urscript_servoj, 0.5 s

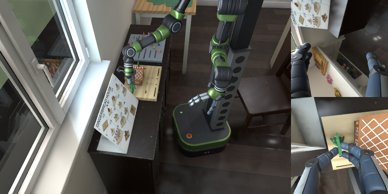R joints -21 26 57 29 -63 123, 592 22 934, -5 -9 -99, -33 -94 10, 2, tips 0 -9 145, 12 10 146, -12 10 146. L joints 71 -24 137 0 -105 -71, 250 450 1091, 68 10 -73, -74 8 -67, 126, tips 0 75 145, 12 -74 147, -12 -74 147. Torso joints 819. Base. Camera 631 1220 2161, -7 -65 -76, -98 17 -5
servoj([-0.3744, 0.4573, 0.9991, 0.5071, -1.1033, 2.1396]) # right
rq_move(251) # right
set_thumb([0.000, -0.009, 0.145]) # right
set_index([0.012, 0.010, 0.146]) # right
set_middle([-0.012, 0.010, 0.146]) # right
servoj([1.2402, -0.4186, 2.3906, 0.0017, -1.8352, -1.2395]) # left
rq_move(0) # left
set_thumb([0.000, 0.075, 0.145]) # left
set_index([0.012, -0.074, 0.147]) # left
set_middle([-0.012, -0.074, 0.147]) # left
set_torso([0.819])
set_base([0.000, 0.000, 0.0000])

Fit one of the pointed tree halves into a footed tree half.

servoj([-0.3776, 0.4630, 0.9727, 0.5016, -1.0843, 2.1333]) # right
rq_move(255) # right
set_thumb([0.000, -0.001, 0.141]) # right
set_index([0.012, 0.005, 0.144]) # right
set_middle([-0.012, 0.004, 0.144]) # right
set_base([0.000, 0.000, 0.0005])
